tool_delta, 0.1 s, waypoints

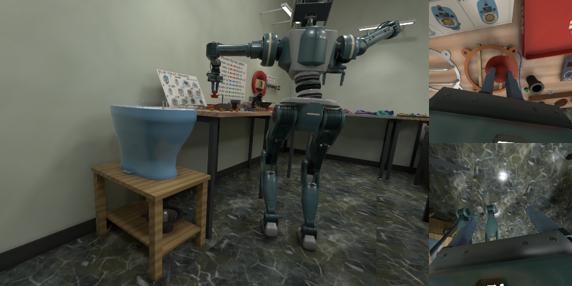R 832 -179 1588, 0 100 0, 100 0 -9, 110. L -2 -87 1700, 0 100 0, 86 0 51, 23. Base. Camera 846, 1 18 98, 100 -5 0

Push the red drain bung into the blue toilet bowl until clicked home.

R500501500500500500500 L500501500500500500486 B465521529
